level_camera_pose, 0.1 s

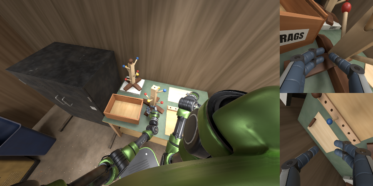R 398 634 410, 33 84 43, -69 53 -50, 36, tips 0 -27 145, 12 26 147, -12 26 147. L 100 820 437, -24 39 89, 80 -44 41, 10, tips 0 14 145, 12 -13 147, -12 -12 147. Camera 882, 0 80 60, 100 0 0
R600659352533584543431553450036t500500500i500500500m500500500 L525705359476539589580456541010t500500500i500500500m500500500

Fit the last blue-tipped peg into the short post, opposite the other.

R609666351521587545419541458036 L525707359477539589580455541015i500500499m500489503
